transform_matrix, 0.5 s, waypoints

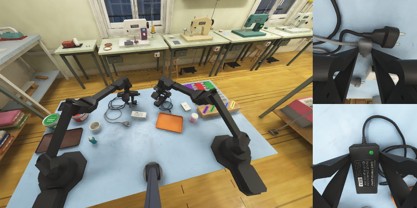R 527 -126 24, 9 -5 -99, -70 -71 -3, 48. L 485 139 37, -19 0 -98, 0 -100 0, 25. Camera -83 -9 665, 65 -7 -76, -11 -99 0
right matrix: 0.704 -0.704 0.090 0.527 -0.703 -0.709 -0.046 -0.126 0.096 -0.031 -0.995 0.024; gripper: 0.048
left matrix: 0.981 0.001 -0.194 0.485 0.000 -1.000 -0.004 0.139 -0.194 0.004 -0.981 0.037; gripper: 0.025

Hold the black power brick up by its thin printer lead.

right matrix: 0.389 -0.919 -0.069 0.511 -0.893 -0.394 0.219 -0.137 -0.229 -0.024 -0.973 0.023; gripper: 0.047
left matrix: 0.981 0.001 -0.194 0.485 0.000 -1.000 -0.007 0.139 -0.194 0.006 -0.981 0.038; gripper: 0.020
